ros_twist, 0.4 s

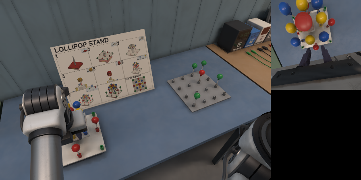R 629 262 161, 20 -4 -98, -29 -96 -2, 35. Base. Camera 299 259 636, 56 -42 -72, -61 -79 -2

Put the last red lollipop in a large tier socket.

twist: {linear: {x: -0.001, y: -0.146, z: 0.112}, angular: {x: 0.03, y: 0.07, z: 0.12}}
gripper: {position: 0.035}
cmd_vel: {linear: {x: 0.000, y: 0.000}, angular: {z: 0.000}}
